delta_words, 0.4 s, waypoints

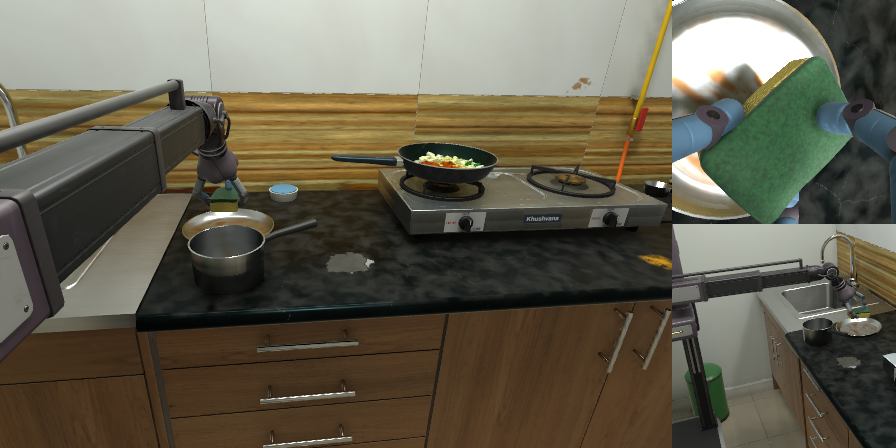R -251 363 949, 0 87 50, 86 -25 44, 54, tips 0 -37 147, 28 16 146, -31 20 147. Camera 462, 1 41 91, 100 -3 0

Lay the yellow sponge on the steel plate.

R down 50 tipnear 1 close 15t500503499i500500500m502497499
